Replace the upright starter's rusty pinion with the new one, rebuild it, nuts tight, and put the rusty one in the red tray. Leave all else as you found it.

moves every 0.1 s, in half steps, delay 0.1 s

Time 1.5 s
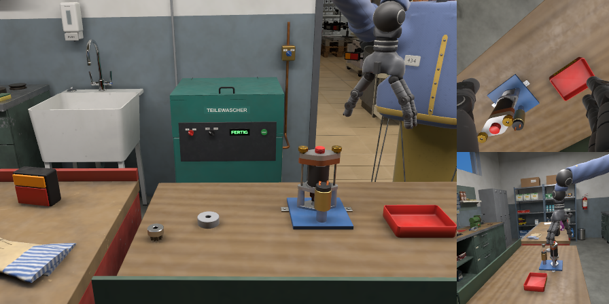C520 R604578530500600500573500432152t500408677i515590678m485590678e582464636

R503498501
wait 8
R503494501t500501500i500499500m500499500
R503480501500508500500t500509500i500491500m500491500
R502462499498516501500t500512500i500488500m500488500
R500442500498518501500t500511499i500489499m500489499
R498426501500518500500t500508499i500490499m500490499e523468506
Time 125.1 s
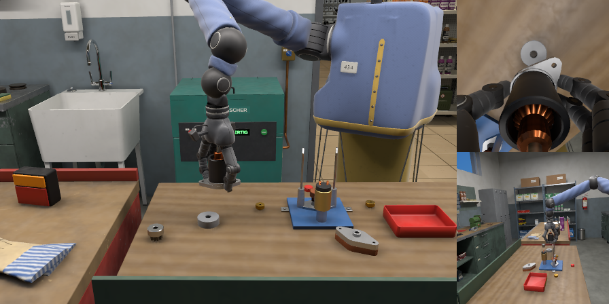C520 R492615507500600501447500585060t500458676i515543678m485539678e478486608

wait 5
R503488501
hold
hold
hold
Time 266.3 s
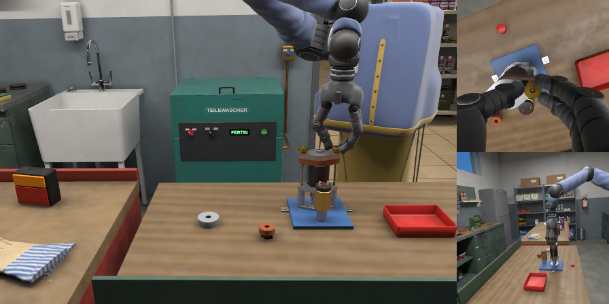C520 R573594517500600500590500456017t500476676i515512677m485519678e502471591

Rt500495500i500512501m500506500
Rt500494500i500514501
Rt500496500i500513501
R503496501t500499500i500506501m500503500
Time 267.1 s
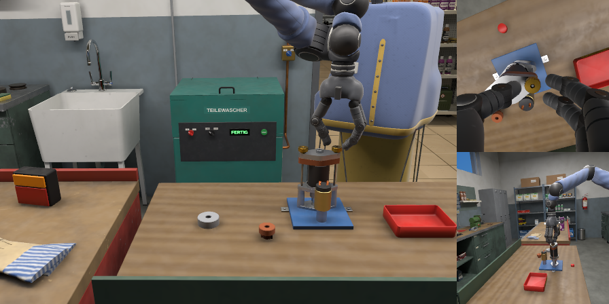C520 R573590516500600500590500457033t500472676i515527678m485527678e503468592

R494478531500452500500
R488482549501442502500
R480492571501438502500e473478552
R478506585500438500500e465484560
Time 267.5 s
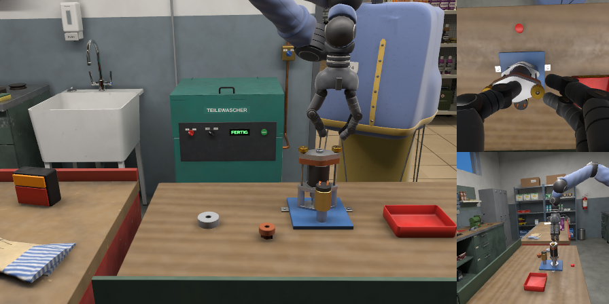C520 R571586524500600499600500492033t500472676i515527678m485527678e501463599

R477524588502438499500
R479544584503436501500
R482564570501436502500
R486576555500438500500e470534508
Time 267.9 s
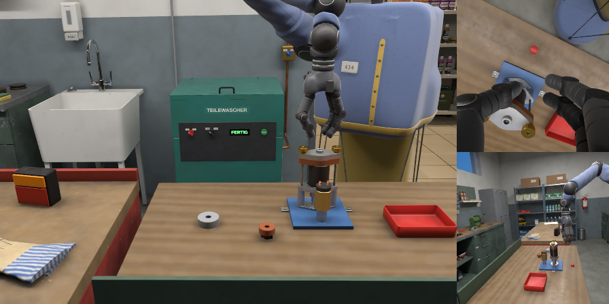C520 R565593541500600499593501537033t500472676i515527678m485527678e493462610

R490588543503438501500e474542491
R494592531501436502500e482548476
R498592518500436500500e486552468
R499590510500438500500
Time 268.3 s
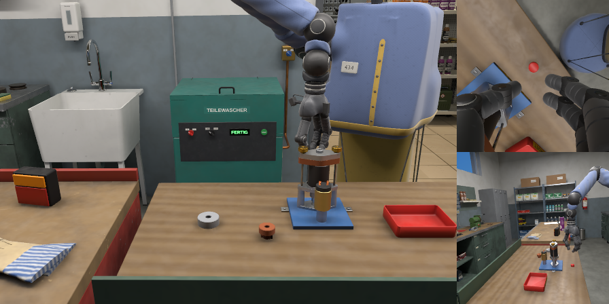C520 R563609549500600500571500571033t500472676i515527678m485527678e489470608

R501580504500438500500
R503566501498438501500
R503548501498436501500e502528477
R503532501500442500500e504512485
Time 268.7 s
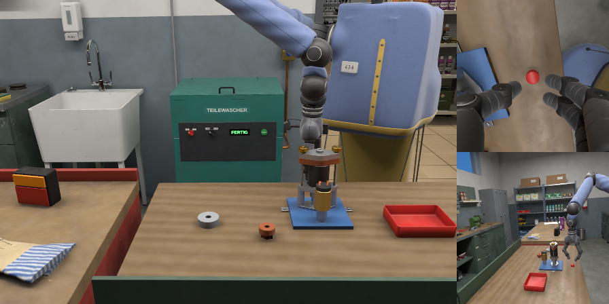C520 R562628550500600500527500596033t500472676i515527678m485527678e487480600

R503516501500462500500e500508493
hold
hold
hold
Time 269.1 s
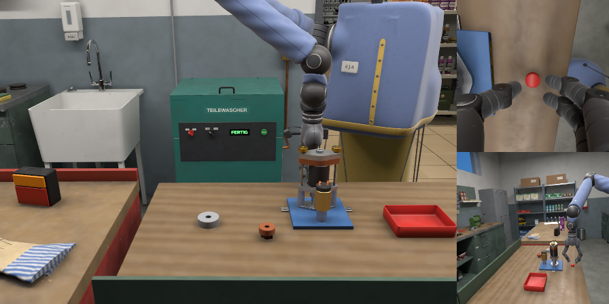C520 R562631550500600500504500600033t500472676i515527678m485527678e489481598

R502514499
R501530494
R502538496
R502530499
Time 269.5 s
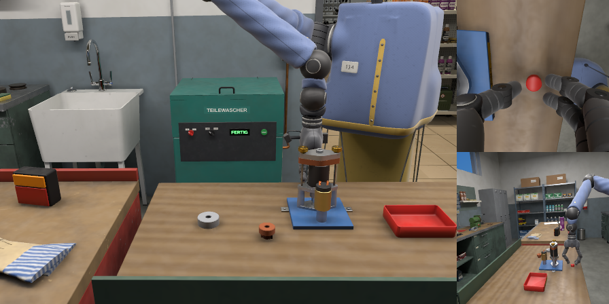C520 R562635550500600500504500600033t500472676i515527678m485527678e488484596

R503518501
hold
hold
Rt500504500i500496500m500496500
